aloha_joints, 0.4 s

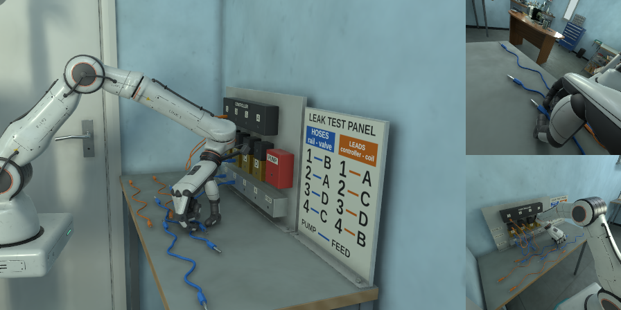R joints -5 33 87 -63 109 128, 596 -89 -1, 13 -20 -97, -82 -57 1, 12, tips 25 43 154, 25 90 156, 9 62 105, -14 57 94, -30 55 85. Torso joints 403. Base. Camera 544 -1131 436, 12 97 -21, 99 -12 2
[-0.093, 0.578, 1.517, -1.094, 1.896, 2.238, 0.09, 0.025, 0.043, 0.154, 0.025, 0.090, 0.156, 0.009, 0.062, 0.105, -0.014, 0.057, 0.094, -0.030, 0.055, 0.085, 0.403, 0.000, 0.000, 0.000]

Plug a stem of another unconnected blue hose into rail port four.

[-0.093, 0.578, 1.518, -1.092, 1.893, 2.239, 0.04, 0.025, 0.047, 0.154, 0.025, 0.086, 0.156, 0.009, 0.062, 0.105, -0.014, 0.057, 0.094, -0.030, 0.055, 0.085, 0.403, 0.000, 0.000, 0.000]
